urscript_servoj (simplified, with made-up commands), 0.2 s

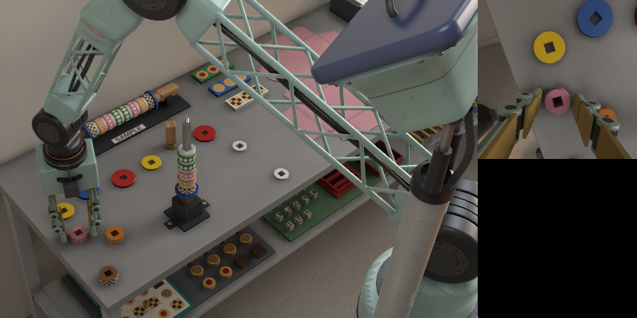R joints -27 52 103 0 25 52, 724 352 34, 0 0 -100, -43 -90 0, 54. Torso joints 151. Base. Camera -367 886 1463, 51 -48 -71, -65 -76 4
servoj([-0.4686, 0.9138, 1.7956, 0.0050, 0.4367, 0.9049])
rq_move(177)
set_torso([0.151])
set_base([0.000, 0.000, 0.0000])

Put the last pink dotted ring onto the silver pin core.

servoj([-0.4692, 0.9151, 1.8033, 0.0022, 0.4188, 0.9081])
rq_move(204)
set_base([0.000, 0.000, 0.0001])
